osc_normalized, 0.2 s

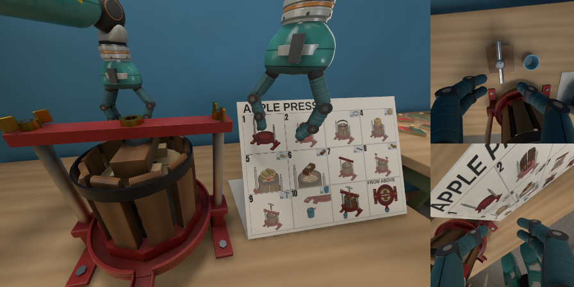R 460 -119 242, 0 0 -100, -46 -89 0, 50, tips 0 -34 146, 12 33 147, -12 33 147. L 600 225 199, -1 0 -100, 5 -100 0, 50, tips 0 34 145, 12 -34 146, -12 -34 146. Base. Head 0 28. Camera 199 0 345, 88 0 -47, 0 -100 0

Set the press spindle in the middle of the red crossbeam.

[0.000, 0.000, 0.000, 0.000, 0.000, 0.000, 0.21, 0.000, 0.000, 0.000, 0.000, 0.000, 0.000, 0.000, 0.000, 0.000, 0.098, 0.018, -0.102, -0.003, 0.005, 0.179, 0.20, 0.000, 0.000, 0.000, 0.000, 0.000, 0.000, 0.000, 0.000, 0.000, 0.000, 0.000, 0.000, 0.000, 0.000]
